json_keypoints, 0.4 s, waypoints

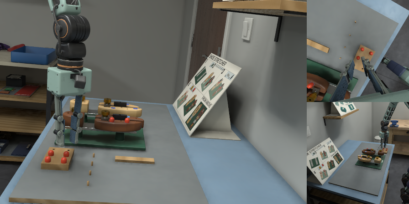R 417 -131 883, 0 1 -100, -76 -65 -1, 28. Base. Camera 546 -1031 1229, 9 96 -25, 99 -7 10
{"arm": {"points": [416.9, -131.9, 1003.3, 435.6, -115.4, 883.5, 399.0, -146.8, 883.2]}, "base": [0.0, 0.0, 0.000]}

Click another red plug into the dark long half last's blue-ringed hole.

{"arm": {"points": [416.6, -132.9, 990.4, 434.9, -116.7, 870.5, 398.3, -148.1, 870.3]}, "base": [0.0, -0.1, 0.000]}
